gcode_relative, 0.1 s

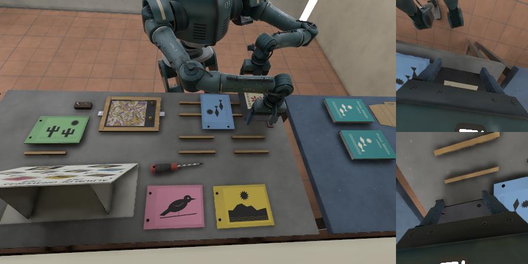R 540 23 939, 0 -1 -100, -43 -90 1, 90. L 333 121 936, 1 0 -100, 43 90 0, 90. Base. Camera 798 -458 1583, -43 29 -85, 46 88 7

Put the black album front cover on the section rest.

T1 G91 G1 X0.0 Y0.0 Z0.0 A0.0 B0.0 C0.0 S90.0
T2 G91 G1 X0.2 Y0.1 Z0.3 A0.0 B0.0 C0.0 S90.0
M100 (base) 0.8 -0.7 -0.1
